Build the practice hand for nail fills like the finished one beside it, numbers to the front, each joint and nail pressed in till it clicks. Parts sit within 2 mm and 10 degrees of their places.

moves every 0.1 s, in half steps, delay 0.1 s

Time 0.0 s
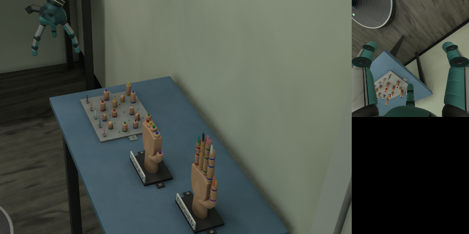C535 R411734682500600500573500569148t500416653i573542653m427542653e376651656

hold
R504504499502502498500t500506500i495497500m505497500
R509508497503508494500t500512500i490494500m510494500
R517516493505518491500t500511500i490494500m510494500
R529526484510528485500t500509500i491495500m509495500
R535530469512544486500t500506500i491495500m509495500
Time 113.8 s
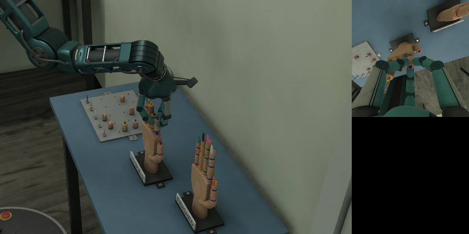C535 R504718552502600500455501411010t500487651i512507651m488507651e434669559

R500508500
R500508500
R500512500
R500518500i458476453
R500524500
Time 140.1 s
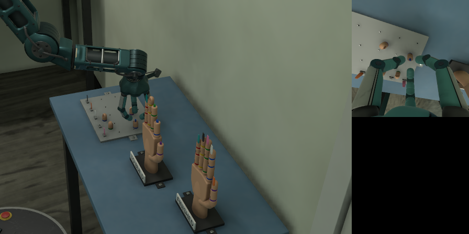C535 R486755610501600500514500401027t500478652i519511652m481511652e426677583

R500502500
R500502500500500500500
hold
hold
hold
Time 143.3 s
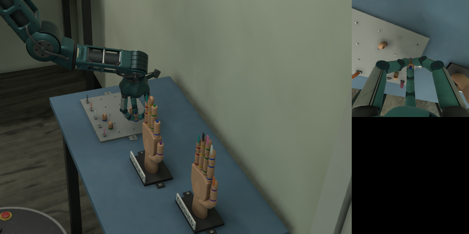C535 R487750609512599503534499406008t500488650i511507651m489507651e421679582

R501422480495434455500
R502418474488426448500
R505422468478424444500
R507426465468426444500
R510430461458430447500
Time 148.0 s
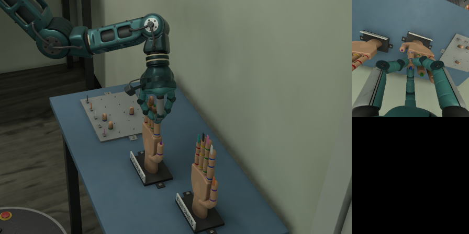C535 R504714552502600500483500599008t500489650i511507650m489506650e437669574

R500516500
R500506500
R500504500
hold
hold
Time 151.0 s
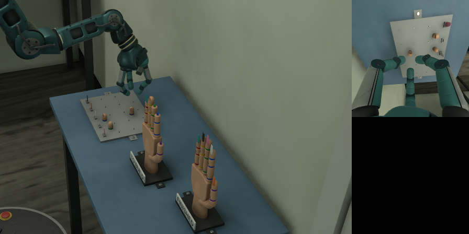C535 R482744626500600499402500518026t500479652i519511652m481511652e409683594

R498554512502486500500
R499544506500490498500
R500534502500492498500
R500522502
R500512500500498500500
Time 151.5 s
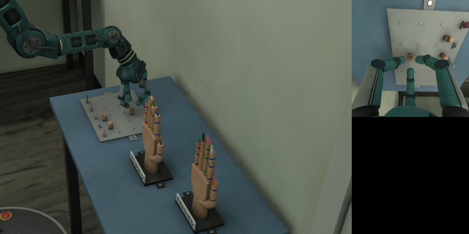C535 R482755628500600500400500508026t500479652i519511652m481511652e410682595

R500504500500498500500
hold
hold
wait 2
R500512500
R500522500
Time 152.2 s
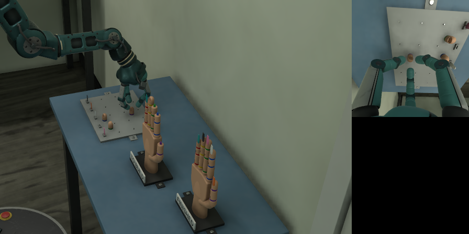C535 R482757628500600500400500507026t500479652i519511652m481511652e411682595

R500526498
R502524498
R500518500
R500510500
R500504500
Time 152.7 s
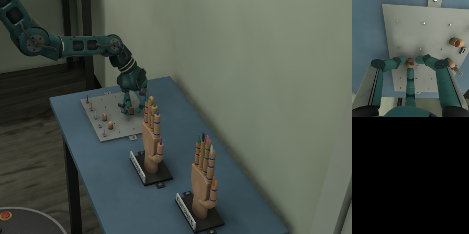C535 R482762628500600500400500507026t500479652i519511652m481511652e412681596

hold
hold
Rt500502500i498499500m502499500
Rt500508500i493496500m507496500
Rt500504500i497498500m503498500
Rt500511495i485492492m515492492
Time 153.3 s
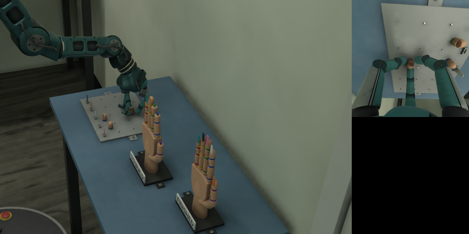C535 R482762628500600500400500507017t500484652i515509652m485508652e412681596

Rt500501500i499499500m501499500
hold
Rt500516492i480489488m520488487
Rt500532478i462478465m538478465
R500498500t500538468i457475449m543475449
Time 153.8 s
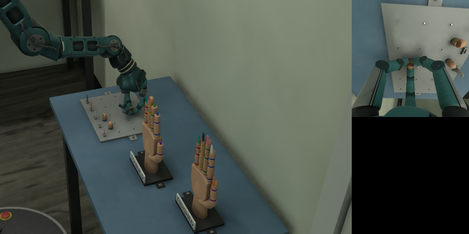C535 R482762628500600500400500507009t500488651i511507651m489506651e412681596

R500490500i458476451m542475450
R498480500t500535470i458476452
R498470498500502500500t500534472i458476453
R501460496500506500500
R503446492500512500500
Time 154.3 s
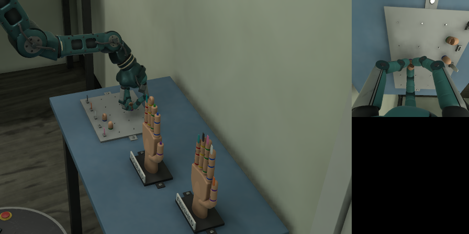C535 R482754628500600500401500511008t500489649i511506650m489507650e410682595

R504436484500514500500
R508426473500520500500
R512416459500526500500
R519408442500532500500
R523406429500536502500
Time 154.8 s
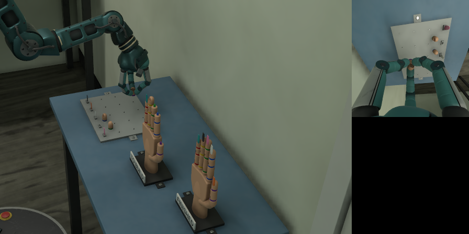C535 R485734619501600500405501531008t500489649i511506650m489507650e410683592

R525410419500538502500
R528416411498540502500
R531424404498542502500
R532430400500542502500
R532436396500542500500
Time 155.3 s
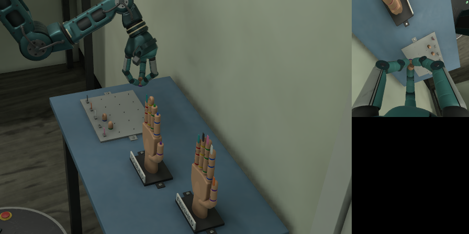C535 R492712594500600501423499564008t500489649i511506650m489507650e420679588

R533442394498542500500
R533448392498540502500
R533456390498540502500
R533470390498536500500
R533482392498532500500
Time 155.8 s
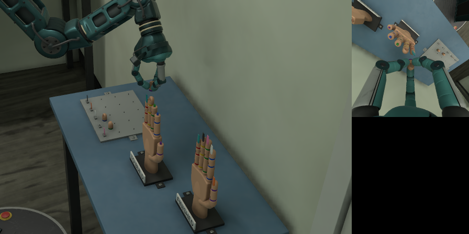C535 R502699561500600500455499589008t500489649i511506650m489507650e435671578

R527500405500526500500
R522518422500522500500
R514538450498516500500
R508552473498512500500i458477453m543476450
R504566490t500533473i458477453
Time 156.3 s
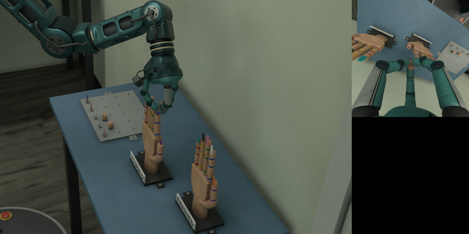C535 R507706546499600501470499596008t500489649i511506650m489507650e439667570

R500570498498502498500i458477453
R500562502i458477453m543476449
R500550502i458477453m543476449
R500540500i457477453m543476449
R500532500i457477453m543476449
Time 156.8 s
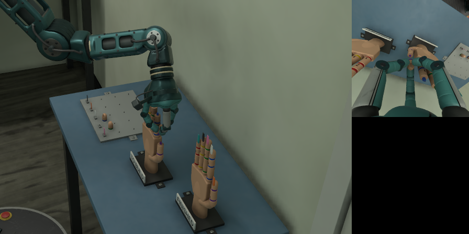C535 R507722545500600500471500596008t500489649i511506650m489507650e437669570

R500520500i457477453m543476449
R500512500i457477453m543476449
Ri457478453m543476449
R500500500i457478453m543476449
Ri457478453m543476449
Ri457478453m543476449
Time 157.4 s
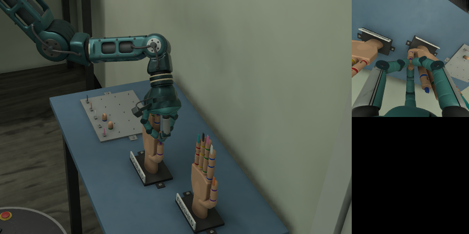C535 R507725545500600500471500596008t500489649i511506650m489507650e437669570

Ri457478453m543476449
Ri457478453m543476449
Ri457478453m543476449
Ri457478453m543476449
Ri457478453m543476449
R500504498505502495500i457478453m543476449
R500508498509502491500i457478453m543476449
R500508498t500533474i457478453m544476449
R500508500i457478453m544476449
R500508502i457478453m544476449
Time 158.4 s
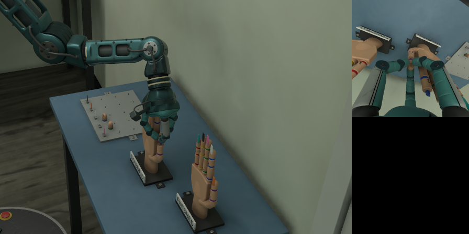C535 R507726545504600504472497596008t500489649i511506650m489506650e435670569

R500508502i457478453m544476449
R500514500i457478453m544476448
R498518500i457478453m544476448
R498526502i457478453m544476448
R498532502i457478453m544476448
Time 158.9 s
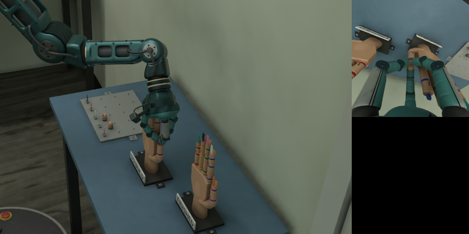C535 R507727545505600504472498596008t500489649i511506650m489506650e435670569

R498532502t500534471m542476452
R498524502
R498516502
R498506502
R500504502
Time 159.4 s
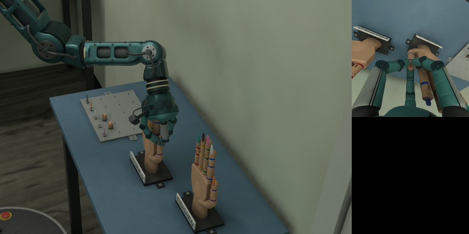C535 R507729546504600504472497596008t500489649i511506650m489507650e435671570

hold
hold
R500502500t500527480i465480468m536479467
Rt500510495i486492492m515492492
R500500500t500499500i500500501m500500501
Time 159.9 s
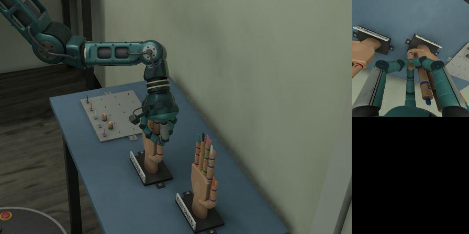C535 R507728546504600504472497596008t500489649i511506650m489507650e435671570

R500498500t500499500i501500500m499500500
R500490500t500499499i501500499m499501499
R500480500t500499499i501501499m499501499
R500466500t500499499
R500456500
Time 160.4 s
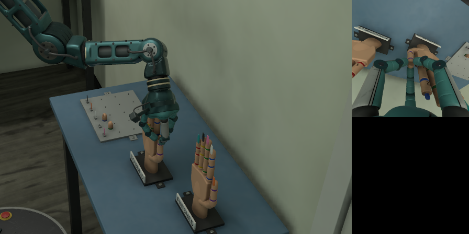C535 R507725546504600504472497596014t500486649i513508650m486508651e435671570

R500444500t500497502i502501501m497502501
R500434502t500495502i504502501m496502501
R497430506t500495503i504502502
R492432513500500500500t500496502m497502501
R476444535i502501501
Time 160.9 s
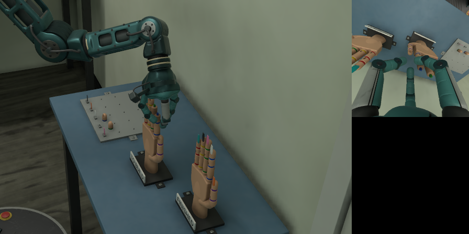C535 R506707547504600504472497596024t500480652i517510652m482510652e437669570

R460458561
R444474586500496500500t500499500
R436490601500492502500
R431504609499486504500
R431514609500480502500
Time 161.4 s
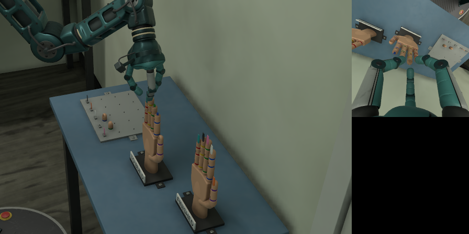C535 R491700570504600503466498594026t500479652i518511652m481511652e426677581

R431522607500478502500
R433526605499476504500
R434530603499476504500
R434536603500474502500
R436542601500474502500
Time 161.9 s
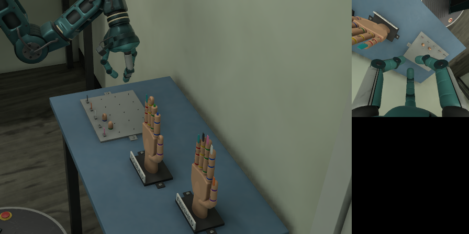C535 R472708599502600502446499584026t500478652i518511652m481511652e409684589

R436544599500474502500
R436550597500474502500
R439554596500476502500
R441562594500476502500
R446568589500478502500
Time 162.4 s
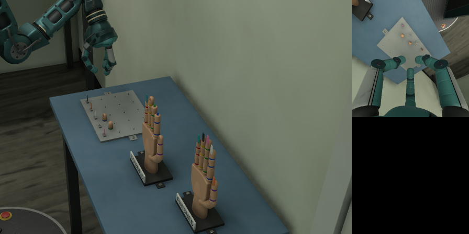C535 R456720623501600501429500571026t500478652i518511652m481511652e398686593

R451574580500482500500
R457576566500486500500
R468572550
R478566535502496500500
R489558521502498500500
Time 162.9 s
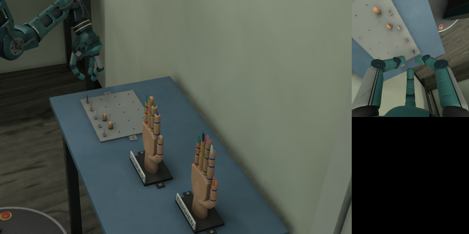C535 R444742642500600499420501560026t500478652i518511652m481511652e395685597

R495550509
R497542504
R500534500
R500520500
R500510500
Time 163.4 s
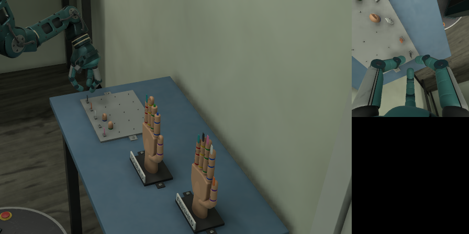C535 R443753644500600500420500560026t500478652i518511652m481511652e395685598

hold
R500502498
hold
hold
hold
R500510500
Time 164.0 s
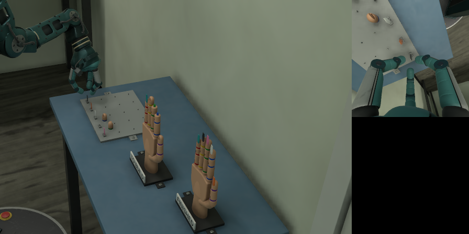C535 R443753643500600500420500560026t500478652i518511652m481511652e395685598

R500520498
R500524498
R500524500
R500516500
R500508500
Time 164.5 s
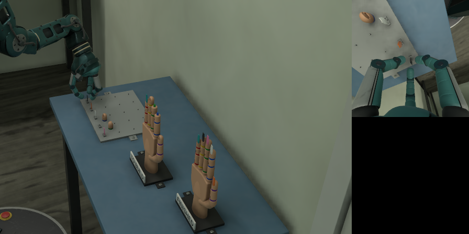C535 R443759643500600500420500560026t500478652i518511652m481511652e396685599

R502504500
hold
R500500500
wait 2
Rt500505500i496498500m504498500
R498500502
Rt500505500
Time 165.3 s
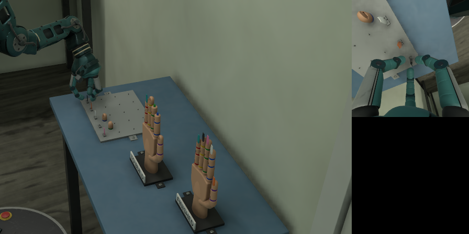C535 R443760643500600500420500560020t500482652i516509652m483510652e396685599

Rt500505500i496498500m504498500
Rt500505500i496498500m504498500
Rt500505500i496498500m504498500
Rt500505500i496498500m504498500
Rt500505500i496498500m504498500
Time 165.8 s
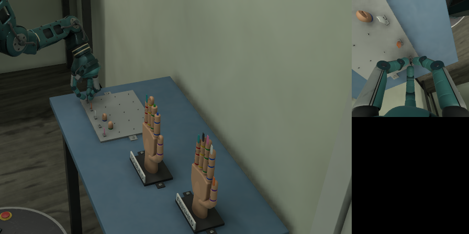C535 R443760643500600500420500560008t500489652i511506652m488507652e396685599

R500490500t500505500i496498500m504498500
R500480500t500505500i496497500m504498500
R500468498t500500499i500500499m504497500
R503458494t500509495i489493493m511494494
R508448487500500502500t500525482i469482473m530483474
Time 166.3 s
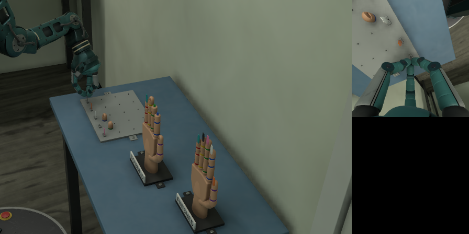C535 R443753643500600500420500560001t500492653i509505653m493504653e395685598

R513440480t500538469i457475452m541476452
R523430467t500540464i455474444m542475444
R532422452t500539465i456475445m542476446
R542420438t500538465
R552420425
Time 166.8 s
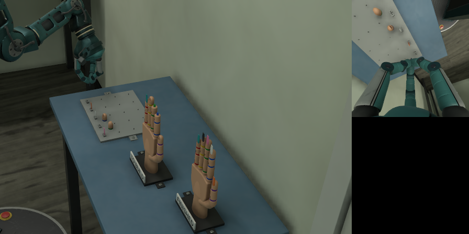C535 R449735634499600500420499560000t500495651i507504651m495503651e395686593

R555424417
R558430414
R562436412
R562440410500500500500
R563444407
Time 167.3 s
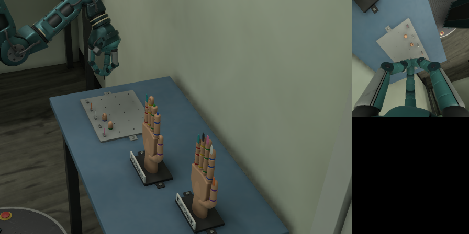C535 R466715611499600501420499560000t500495651i507504651m495503651e403685589

R565446405
R565450405
R565456405
R563462408498500502500
R558466416
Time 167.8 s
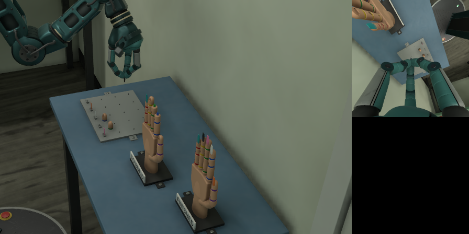C535 R483702585499600501420498560000t500495651i507504651m495503651e419681583

R549474431500500500500
R539482441
R532488452
R526492460
R523498467
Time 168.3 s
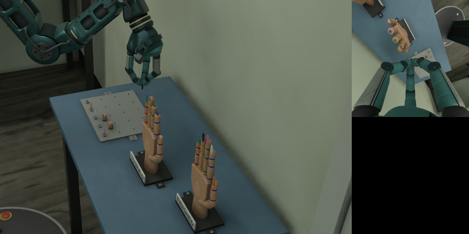C535 R496696567498600501420498560000t500495651i507504651m495503651e429675577

R518500474
R510504485
R505504493
hold
R500502500
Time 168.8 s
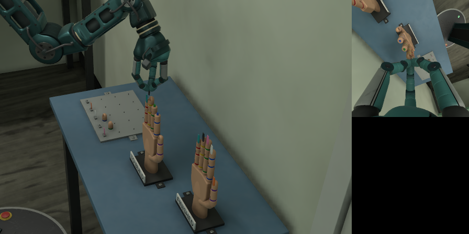C535 R499697563498600501420498560000t500495651i507504651m495503651e430674575

hold
hold
hold
R498504500501496496500
R498508500499492494500
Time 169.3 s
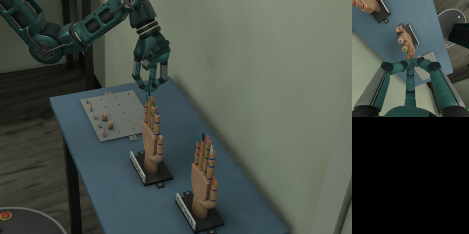C535 R499697563499600501420499559000t500495651i507504651m495503651e429675575

R500510500
R500510502
R502510500
R504510501
R502508500
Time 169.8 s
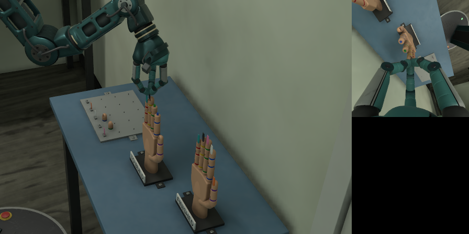C535 R499700563501600500418500558000t500495651i507504651m495503651e427676575

R500506500
R500506500
R500506500
R500506500
hold
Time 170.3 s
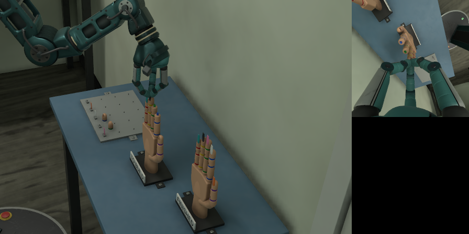C535 R499702563501600500418501558000t500495651i507504651m495503651e427676575

hold
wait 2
R500506500
R500510500
R498518500
R500522500
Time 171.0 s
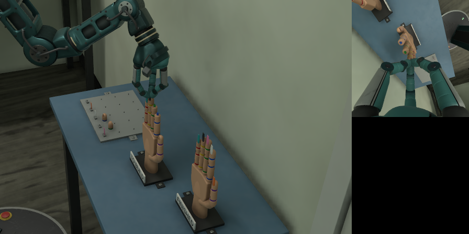C535 R499702563502600500418501558000t500495651i507504651m495503651e426677575

R500522500
hold
R500514500
R500506502
hold
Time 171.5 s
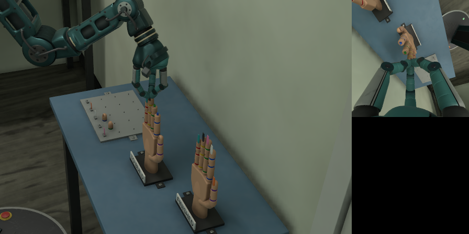C535 R499702563501600500418501558000t500495651i507504651m495503651e426677575

R500504500
hold
hold
hold
Rt500522485i472484477m526485477
R500500500t500501500i499500500m501500500
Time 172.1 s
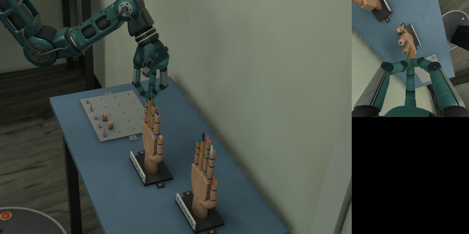C535 R499702563501600500418501558000t500494651i508504651m494503651e426677575

R500492502t500499500i501500500m499500500
R500482502500498500500t500499500i501500500m499501500
R493472509500496500500t500499499i500500499m499500499
R485468520500494500500t500498499i501500499m499501499
R472478534500490500500t500491500i507504500m493504500
